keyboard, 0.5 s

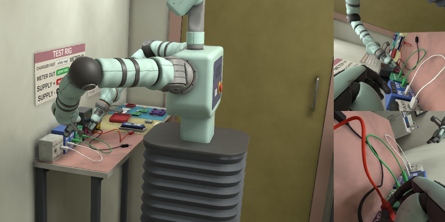R -307 614 1888, -39 92 4, -18 -3 -98, 3, tips 16 27 91, 15 48 91, 6 38 52. L -333 518 1579, -33 86 39, -31 30 -90, 8, tips 15 -25 91, 15 -54 92, 6 -36 62. Base. Camera 651, 1 25 97, 100 -6 0

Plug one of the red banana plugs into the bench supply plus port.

R> d3 f1 x3 thumb -1 -18 9 index -4 15 10
